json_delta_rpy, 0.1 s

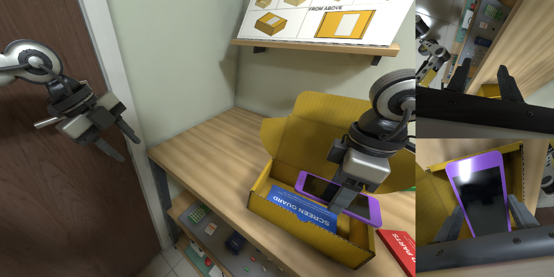R 351 -269 910, 0 0 -100, -81 58 0, 71. L 443 192 958, 15 -38 -91, 83 -46 32, 44. Base. Head 0 34. Camera 129 0 1197, 83 0 -56, 0 -100 0

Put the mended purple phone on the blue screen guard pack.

{"right": {"position": {"x": 7.8, "y": 8.7, "z": -13.5}, "rotation": {"roll": -0.1, "pitch": 0.1, "yaw": 0.2}, "grip": 0.60}, "left": {"grip": 0.41}}
